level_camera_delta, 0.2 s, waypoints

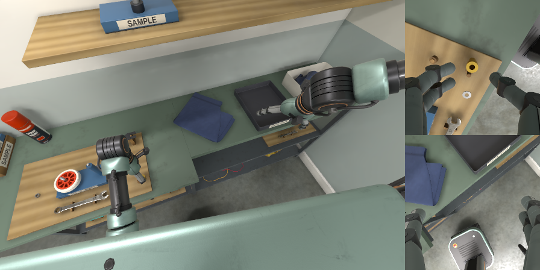R 271 447 349, 5 91 41, 96 7 -27, 126, tips 0 -75 146, 12 74 147, -12 74 147. L -264 664 227, 0 100 1, 62 1 -78, 47, tips 0 32 146, 12 -31 147, -12 -32 147. Base. Camera 1574, 0 85 53, 100 0 0

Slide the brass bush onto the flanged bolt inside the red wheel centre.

R500500500 L500517499500500500490t500495500i500505500m500505500 B500500500
